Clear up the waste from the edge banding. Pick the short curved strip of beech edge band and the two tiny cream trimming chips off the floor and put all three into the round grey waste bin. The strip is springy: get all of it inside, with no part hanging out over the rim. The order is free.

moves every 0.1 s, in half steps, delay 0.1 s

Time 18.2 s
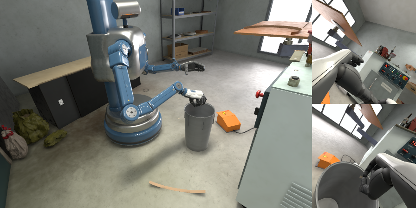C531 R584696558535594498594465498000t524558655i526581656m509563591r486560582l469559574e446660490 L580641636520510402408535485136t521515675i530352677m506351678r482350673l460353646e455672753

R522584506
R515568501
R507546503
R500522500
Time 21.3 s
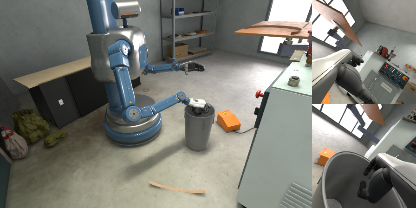C531 R589713559536593498593464497011t524544655i525591656m509562605r486557594l470555584e446665496 L580641636519510402408535485136t521515675i530352677m506354678r482351673l460353646e455672753

Li493500499m502578457r502581472l506560504
Li494500499m503569436r503584436l510588472
Lm503537446r503554427l508570436
Lr502515450l503532439
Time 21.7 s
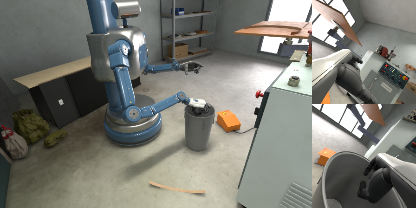C531 R589713559536593498593464497011t524544655i525591656m509562605r486557594l470555584e446665496 L580641636519510402408535485100t521516675i522352676m508437618r485443614l469442621e455672753

Lm500503490l501503468
Lm501500493r500499495l500499490
Lr500500497l500499496
Lm500499497r500500498l501499496
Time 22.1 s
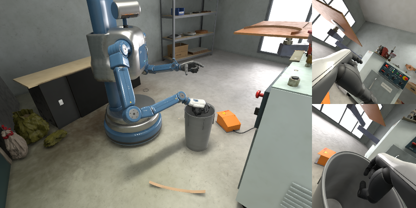C531 R589713559536593498593464497011t524544655i525591656m509562605r486557594l470555584e446665496 L580641636520510402408535485100t521516675i522352676m509438606r486443595l469445587e455672753

Ll501499498
hold
R500492500 L498504502502500500500t500498501i499510502
R500472500 L497520513510500498500t500494501i499513502
R500448500 L495540524518500496500t500491502i500515502
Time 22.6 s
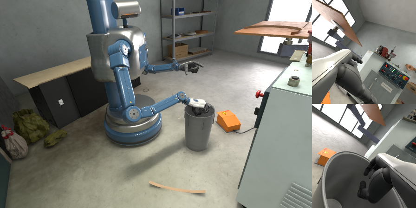C531 R589712559536593498593464497011t524544655i525591656m509562605r486557594l470555584e446664496 L580642636520512403408536486096t521515675i521357677m509438605r486443594l470444585e455670756

R500422500e520476477 L493560534525500495500t500489501i500512500
R497406496e524470470 L492576540531500493500t500489500i500511500
R494398491500502502500e522470471 L491582543533500493500i500510500
R486400481500504502500e514470470 L491584543534500495500i500510500
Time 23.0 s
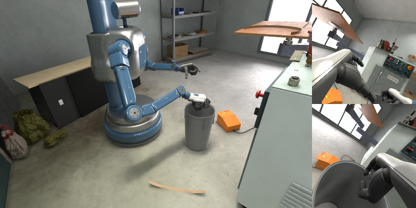C531 R589695559537593498593463496011t524544655i525590656m509562605r486557594l470555584e450659490 L579657644521531407409542493074t522501679i521374678m509438605r486443594l470444585e455660770

R470412463500508502500e496466464 L491584543536500495500t500499498i500511500
R454430446500512502500e475466458 L491584543537500492500t500495500i500511496
R442452430500516502500e454468457 L491584543537500492500t500492500i500511489
R437472423500518502500e442468457 L492584540536502495500t500489500i501510483
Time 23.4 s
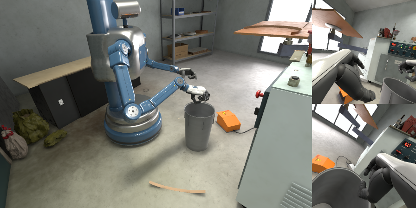C531 R581677550536593496593464490011t524544655i525590656m509562605r486557594l470555584e444652482 L577677654523553418412546505063t522497677i521388676m509438605r486443594l470444585e451654775

R434482420498520502500e436466458 L493586542536502496500t500489500i502509483
R432484420498520502500e434460459 L493584542536502496500t500488500i502509489
R432484420498520502500e434454459 L490586541536502496500t500490497i502510495
R434486418498520502500 L490586541536502495500t500490491i501510499
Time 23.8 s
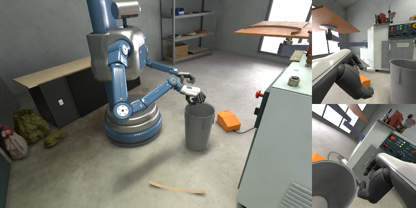C531 R567673532535593492590464476011t524544655i525590656m509562605r486557594l470555584e429643472 L575698665524572435413546519043t522483677i524401657m509438605r486443594l470444585e448653776

R434486420498518502500 L492586540538504496500t501489482i501505500
R432486420499518504500 L492588540538504496500t501489481i500505500
R434484420499520504500 L492588540536504496500t501490487i500503500
R436484421498520502500e445418461 L490588539536504498500t501490495
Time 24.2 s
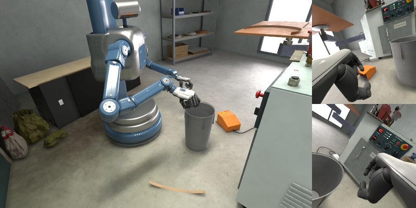C531 R553670515532594487587465464011t524544655i525590656m509562605r486557594l470555584e415629463 L573718675525586456415541533024t523468657i525409657m509438605r486443594l470444585e446655774

R440488429498518502500e453412463 L492586540536502498500t501491499
R448488437498516502500 L492584539536502496500
R459490449498512502500 L493578534534504497500t501496500
R468494464498510502500 L494568530528504498500
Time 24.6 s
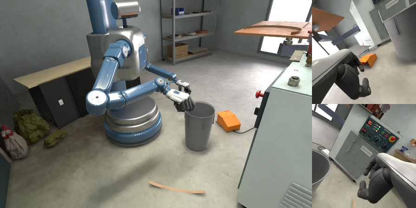C531 R541668499530594483581465453011t524544655i525590656m509562605r486557594l470555584e405609456 L571738685525595479417532545014t524459655i525410657m509438605r486443594l470444585e443660768

R484496481 L495554526522502499500t500498500
R494498493 L495538517516502501500t500501499i501503499l500500499
L498518509510500500500i500501500l501500500
Lt500500499i500500499
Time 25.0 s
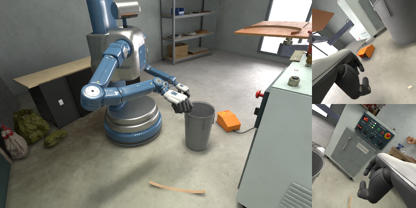C531 R538667496529594482580466451011t524544655i525590656m509562605r486557594l470555584e404606455 L571749690525597493418525551012t524457655i525411656m509438605r486443594l470444584e442663765

Lt500498500i499499500
hold
hold
hold
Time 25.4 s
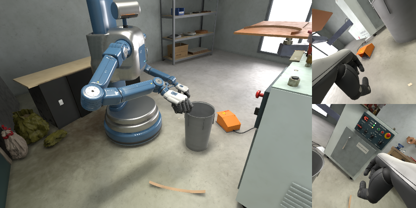C531 R538667496529594482580466451011t524544655i525590656m509562605r486557594l470555584e404606455 L570749690525597494417524551011t524456654i525410656m509438605r486443594l470444585e442664764

R498496502
hold
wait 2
L492516489501500504500
L482538475502500508500
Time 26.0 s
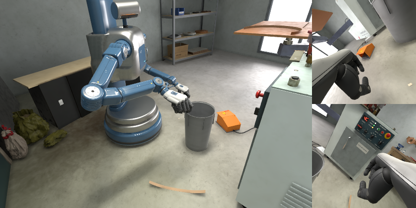C531 R538667496529594482580466451011t524544655i525590656m509562605r486557594l470555584e405606455 L570750690524597494417523551011t524456654i525410656m509438605r486443594l470444585e442664764

L474560463502500512500
L469572458505500515500
L465578452506500517500
L463578451504500518500
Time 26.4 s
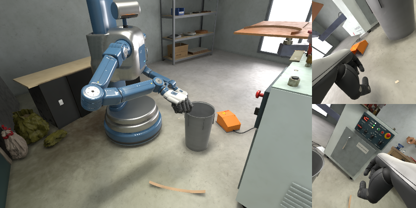C531 R538667496529594482580466451011t524544655i525590656m509562605r486557594l470555584e405606455 L563766680512599497415512552011t524456654i525410656m509438605r486443594l470444585e443672754

L466572454503500516500e505532444
L471562459505500513500
L477550468504500509500
L483538477502500508500
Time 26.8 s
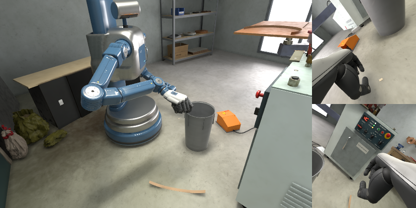C531 R538667496529594482580466451011t524544655i525590656m509562605r486557594l470555584e405606455 L556781672502600500414502552011t524456654i525410656m509438605r486443594l470444585e445678743

L491520488
L497504496
hold
hold
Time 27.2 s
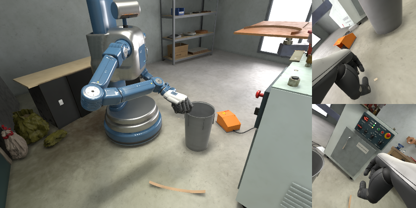C531 R538667496529594482580466451011t524544655i525590656m509562605r486557594l470555584e404606455 L555783670500600500414500552011t524456654i525410656m509438605r486443594l470444585e445679741

L495518497
L491538494
L486554491
L486560491
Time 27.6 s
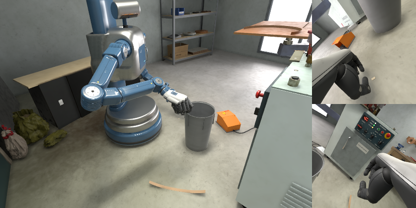C531 R538667496529594482580466451011t524544655i525590656m509562605r486557594l470555584e404606455 L553791669500600500414500552011t524456654i525410656m509438605r486443594l470444585e446680738

L488554492
L495542495
L498530498500502500500
L498522500
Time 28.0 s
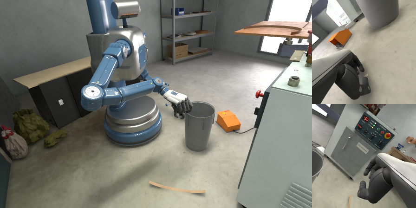C531 R538667496529594482580466451011t524544655i525590656m509562605r486557594l470555584e405606455 L551801667500600500415500552011t524456654i525410656m509438605r486443594l470444585e448682734

L500516500
L496518503
L496518503i500499501
R500498502 Lt500496500i500502501m500500497r500499497l500500497
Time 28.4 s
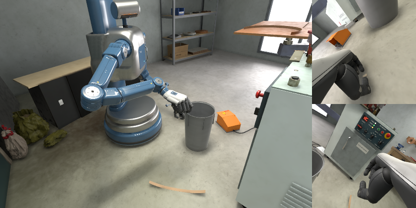C531 R538667496529594482580466451011t524544655i525590656m509562605r486557594l470555584e405606455 L552802667500600499415500552011t524457653i525412654m509438605r486443594l470444585e449682734

Lt501492499i501505500m500500495r500500496l500500496
Lt501490498i501507499r500500496l501500496
Lt501491498i501506499m500500495r500500496l501499496
Lt500496500i500503500m500500496r500500496l501499496
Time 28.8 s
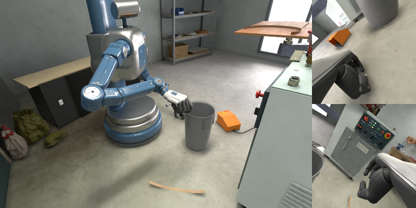C531 R538667496529594482580466451011t524544655i525590656m509562605r486557594l470555584e405606455 L553802667500600499415501552002t525450651i526415653m509438600r486443589l470444580e450682733

Lt500500501i500502501m500500496r500499496
L489514504i500501502m500500496r500499496l500499497
Lt500501502m500500496r500499496l500499497
Lm500500496r499499496l500499497
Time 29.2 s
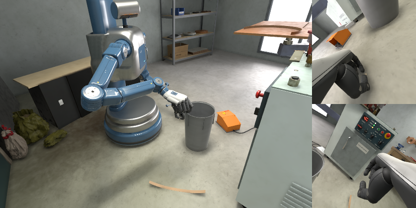C531 R538667496529594482580466451011t524544655i525590656m509562605r486557594l470555584e405606455 L553802667501600499415501552001t525449651i526415653m509438594r486442584l470442576e450682733

L489514504502500502500m500500496r499499496l500499497
Lm500499497r499499497
Lm500498498r500498498l500499499
Lt500501501i500502501r500498499
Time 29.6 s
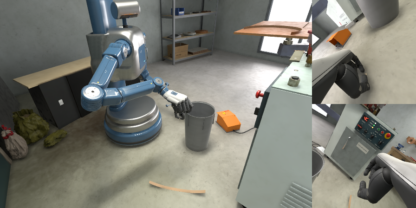C531 R538667496529594482580466451011t524544655i525590656m509562605r486557594l470555584e405606455 L552802667501600499415501552001t525448652i526415653m509437590r486441580l469441573e449682733

L491508504t500499501i500504501r500498499
L491504504
L491504504t500498500i500505500m500500499l500500499
Lt500498500i501504500
Lt500498500
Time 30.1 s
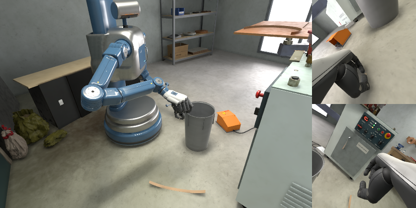C531 R538667496529594482580466451011t524544655i525590656m509562605r486557594l470555584e405606455 L552802667500600500415500552000t525447652i526418654m509436589r486440580l469441573e449682733

Lt500498500i500504500
Lt500498500
Lt500497500
Lt500497499i500504500
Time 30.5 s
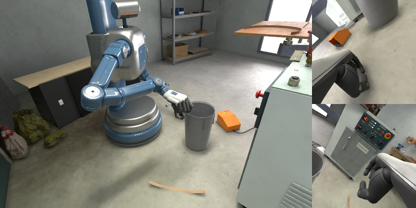C531 R538667496529594482580466451011t524544655i525590656m509562605r486557594l470555584e405606455 L552802667500600500415500552000t525446653i526420654m509436589r486439579l468441572e448682733

hold
Lt500497499
L495504503t500496499
L495500503i501504499
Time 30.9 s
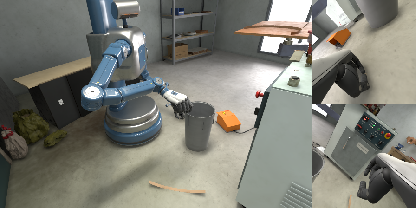C531 R538667496529594482580466451011t524544655i525590656m509562605r486557594l470555584e405606455 L552802667500600500415500552000t525446653i526420655m509436589r486439579l468441572e448682733

L496494503i501505499
L498486502t501496498
L500470500t501495498i501505498
L502454498t501494498i501505498
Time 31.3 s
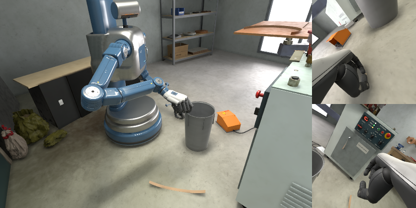C531 R538667496529594482580466451011t524544655i525590656m509562605r486557594l470555584e405606455 L551800667500600500415500552000t525446654i526421656m509436589r486439579l468441572e447682735

L502434489500504498500
L505416476499508496500i501506498
L507406466497510495500
L509404457496512493500
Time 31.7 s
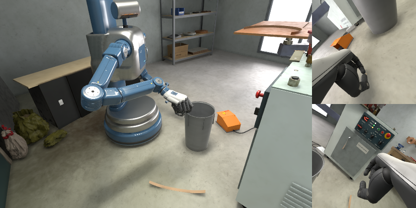C531 R538667496529594482580466451011t524544655i525590656m509562605r486557594l470555584e404606455 L552784664503600500417502555000t525445654i527421656m509436589r486439579l468441572e444679740

L511402455496512493500
L510402453496512493500
L510402453494514493500
L510402453494514493500
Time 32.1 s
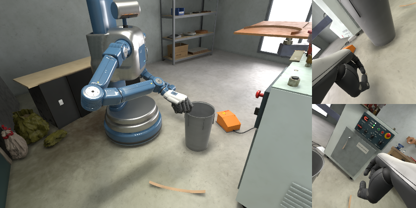C531 R538667496529594482580466451011t524544655i525590656m509562605r486557594l470555584e405606455 L555763654509600497422509562000t525445654i527421656m509436589r486439579l468441572e446677744

L511402455496514493500
L511404455496514493500
L511402455496512493500e531500504
L511402455494512493500e535502499
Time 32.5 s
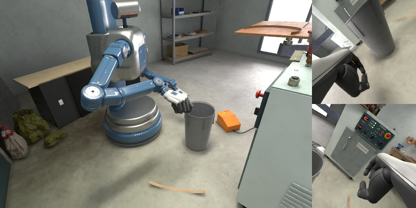C531 R538667496529594482580466451011t524544655i525590656m509562605r486557594l470555584e405606455 L558742644515599494430515570000t525445654i527421656m509436589r486439579l468441572e451677746

L511404455494514493500e541500500
L511404455496514493500e549498498
L510404453496514493500e554500493
L512406450496514493500e556502486
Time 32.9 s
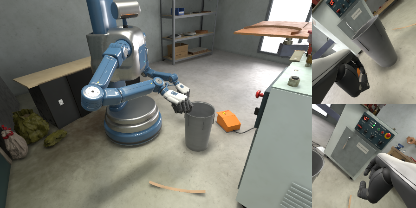C531 R538667496529594482580466451011t524544655i525590656m509562605r486557594l470555584e405606455 L561721633520597490438520576000t525445654i527421656m509436589r486439579l468441572e460677745

L514410448496514493500
L515410444494514493500
L513414438495514495500
L517418435496514493500
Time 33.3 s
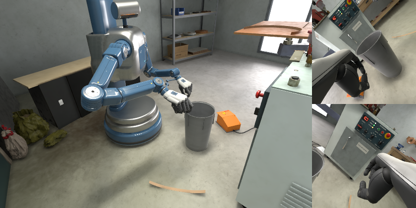C531 R538667496529594482580466451011t524544655i525590656m509562605r486557594l470555584e405606455 L564701621525596486448526581000t525445654i527421656m509436589r486439579l468441572e474678739

L518422429494514493500
L519428424494514493500
L522440418497516495500
L524452411497516495500
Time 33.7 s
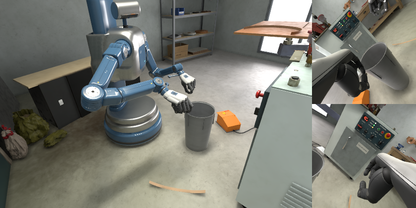C531 R538667496529594482580466451011t524544655i525590656m509562605r486557594l470555584e405606455 L569685604528594481458530586000t525445654i527421656m509436589r486439579l468441572e491678727

L525470405495514495500
L526486400495514497500e548500418
L528504400495512497500
L528520402495512497500
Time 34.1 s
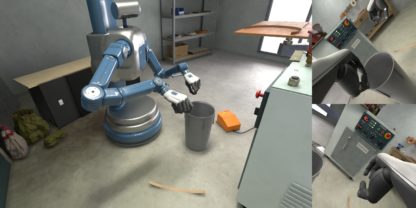C531 R538667496529594482580466451011t524544655i525590656m509562605r486557594l470555584e405606455 L575680583528593477469531590000t525445654i527421656m509436589r486439579l468441572e503677709

L526542411495510497500t501493497i501507496
L526558419495508497500
L522574432495506497500
L519586447e517492482
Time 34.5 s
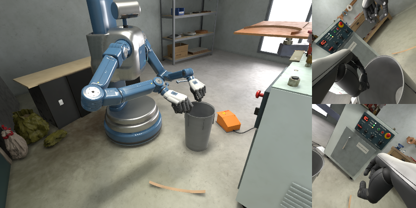C531 R538667496529594482580466451011t524544655i525590656m509562605r486557594l470555584e405606455 L581690563527593474476532592000t525446655i527421656m509436589r486439579l468441572e509676696

L516590462496502499500e515492493
L515586476e500500490
L509574484e489506488
L506556491e490506490
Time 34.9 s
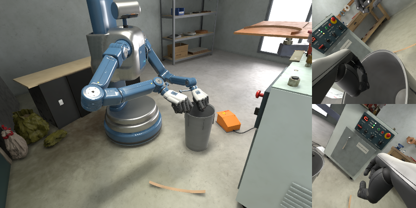C531 R538667496529594482580466451011t524544655i525590656m509562605r486557594l470555584e405606455 L585709555526593473478533592000t525446655i527421656m509436589r486439579l468441572e511675694

L504532497e492504493
Le496502499
L498500502
hold
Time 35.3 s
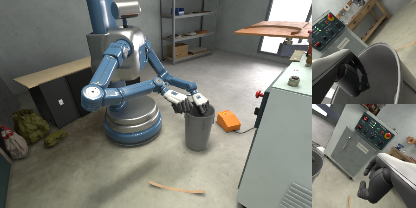C531 R538667496529594482580466451011t524544655i525590656m509562605r486557594l470555584e405606455 L586714554527592472477534591000t525446655i527421656m509436589r486439579l468441572e510675693

hold
hold
L498496500t500496498i500503498
Lt500501500i500501500
L500496500i500499500
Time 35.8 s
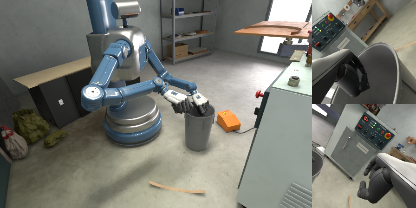C531 R538667496529594482580466451011t524544655i525590656m509562605r486557594l470555584e405606455 L586714554527592472477534591000t525446655i526421656m509436589r486439579l468441572e510675693

Lt500501500
Lt500501500i500498500
Lt500505500i499495500m500502507r500500504l501502505
Lt500508500i499492501m500501508r500502505
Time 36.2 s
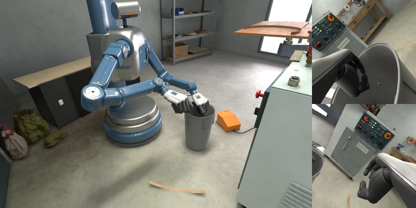C531 R538667496529594482580466451011t524544655i525590656m509562605r486557594l470555584e405606455 L586714554527592472477534591000t525447655i527420656m509436589r486439579l468441572e510675693

Lt500509500i499492501m500501508r500503510l501503509
Lm500500509r500501506l500501505
Li499497500m500500508r500500505l500500504
Lm500500506r500500503l501500502
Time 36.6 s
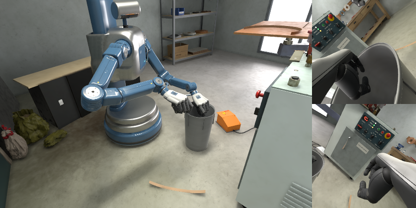C531 R538667496529594482580466451011t524544655i525590656m509562605r486557594l470555584e405606455 L586714554527592472477534591010t525456655i525411657m509438601r486442589l469444581e510675693

R496506503501498504500t500496500i500503500 L498486502m500500503r500500503l501500502
R493522504502492510500t500493500i499506500 L498466502r500500503l501500502
R489540504503488516500 L500442500r500501502l501500502
R483558508505484523500 L500418500r500501502
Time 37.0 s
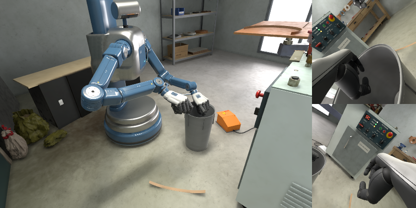C531 R537671496525596484584471454017t524539655i524595657m509562605r486557594l470555584e405605455 L586710554527592472477534591012t525457655i525410657m509438605r486442592l469444583e511675693

R479570508508480527500 L501402506
R476574511510476527500 L503396514500498500500e536478505
R476574511511474524500 L504402530500492500500e532480518
R474574512515472521500 L510414555500486502500
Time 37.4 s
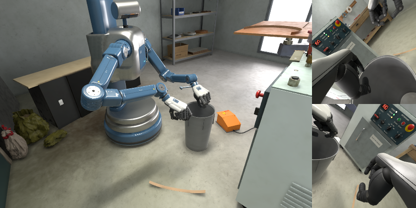C531 R532688499507599492594491467021t524537655i524596657m509562605r486557594l470555584e405604454 L586689556528592472476535591011t525457655i525410657m509438605r486443594l470444584e517671695

R470574512518472517500 L514436577498482502500
R466574511521472512500 L519458592498480502500
R461576508522472506500 L519476598499478504500
R457574501524472499500 L520482602499476504500
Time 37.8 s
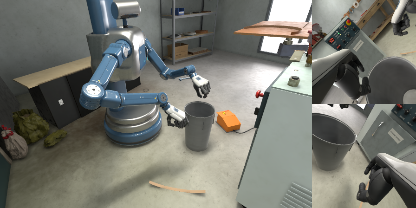C531 R525705502495600505599505488021t524537655i524597657m509562605r486557594l470555584e404600454 L589677573530592475463536586011t525457655i525410657m509438605r486443594l470444584e513672707

R453574490525474491500 L520486604499474504500
R445572473523482481500 L521488602498476502500
R445562464518490478500 L519490588500478502500
R459540470511496483500 L511492561502484502500
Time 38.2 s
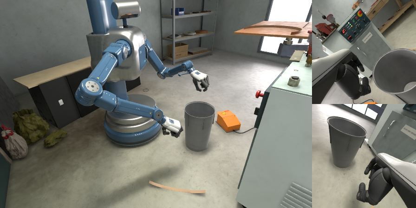C531 R515721499501598520600497506021t524537655i524597657m509562605r486557594l470555584e402594453 L593674595532592478448537577011t525457655i525410657m509438605r486443594l470444584e506673719

R474522481504500489500 L506494538502490502500
R479514486501502494500 L506496529502494502500
R479514488499502494500 L506496527500494502500
R481512486499502494500 L504496528500494500500
